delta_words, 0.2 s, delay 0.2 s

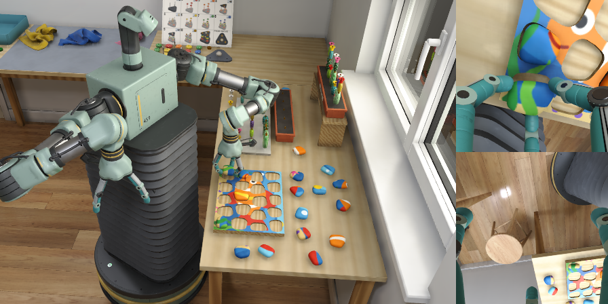R -294 919 931, 0 100 0, 69 0 73, 142, tips 0 -82 147, 71 41 147, -71 41 147. L 33 1130 1289, 0 100 0, 70 0 -71, 49, tips 0 30 147, 29 -16 147, -29 -17 147. Base. Camera 1181, 2 63 78, 100 -2 0

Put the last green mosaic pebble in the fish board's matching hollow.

R right 0 L down 16 away 1 tipaway 0 close 15t500488496i487509495m515509495 B500500500
